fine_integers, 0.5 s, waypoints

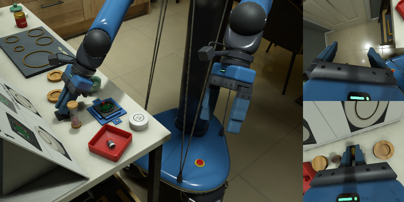R 558 -164 30, 53 -25 -81, -44 -90 0, 15. L 503 287 174, 57 10 -82, -52 -73 -45, 94. Camera 991 401 632, -65 -39 -65, -53 85 3
55834,-16399,2955,27919,-6409,9097,1483,50342,28680,17376,-25600,9630,-7491,9400

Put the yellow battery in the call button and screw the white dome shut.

55606,-16112,5209,28001,-9053,9034,0,50351,28675,17378,-25600,9629,-7492,9400
